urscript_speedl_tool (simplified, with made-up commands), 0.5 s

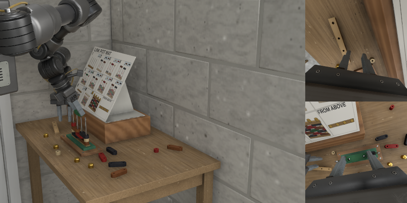R -302 438 1475, 40 88 25, 53 0 -85, 64. L -402 533 1660, 0 100 0, 99 0 -13, 34. Camera 589, 0 26 96, 100 1 0

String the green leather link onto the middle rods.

right: speedl(in_tool([-0.019, 0.000, 0.037, 0.00, 0.00, 0.00]), a=5)
right: rq_move(133)
left: speedl(in_tool([0.000, 0.000, 0.000, 0.00, 0.00, 0.00]), a=5)
left: rq_move(177)
